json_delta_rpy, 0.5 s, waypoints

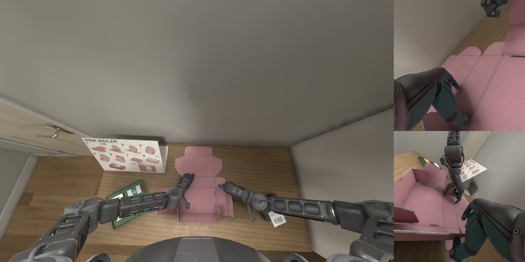R 176 -174 95, 7 12 -99, 47 87 14, 29, tips 16 16 107, 16 77 108, 6 44 74, -10 40 66. L 223 48 16, 0 -1 -100, -86 50 -1, 44, tips 12 -7 124, 14 -89 125, 6 -44 73, -10 -40 65. Base. Head 0 69. Camera 216 0 950, 36 0 -93, 0 -100 0

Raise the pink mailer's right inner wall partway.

{"right": {"position": {"x": -2.4, "y": -64.5, "z": -8.9}, "rotation": {"roll": 0.1, "pitch": 0.1, "yaw": 0.0}, "grip": 0.30, "thumb": {"thumb_x": -0.1, "thumb_y": 1.0, "thumb_z": 0.0}, "index": {"index_x": -0.3, "index_y": -0.4, "index_z": 0.5}, "middle": {"middle_x": 0.2, "middle_y": 0.0, "middle_z": 0.6}, "ring": {"ring_x": 0.0, "ring_y": 0.0, "ring_z": 0.8}}, "left": {"position": {"x": -4.7, "y": 6.3, "z": -15.8}, "rotation": {"roll": 0.8, "pitch": 0.3, "yaw": 0.3}, "grip": 0.51, "thumb": {"thumb_x": 3.0, "thumb_y": 2.6, "thumb_z": 1.0}, "index": {"index_x": 0.2, "index_y": -1.8, "index_z": 0.3}, "middle": {"middle_x": 0.0, "middle_y": 0.0, "middle_z": -0.7}, "ring": {"ring_x": 0.0, "ring_y": 0.0, "ring_z": 0.1}}, "base": {"forward": 0.0, "left": 0.2, "turn_left": 0.0}, "head": {"pan": 0.1, "tilt": 0.0}}
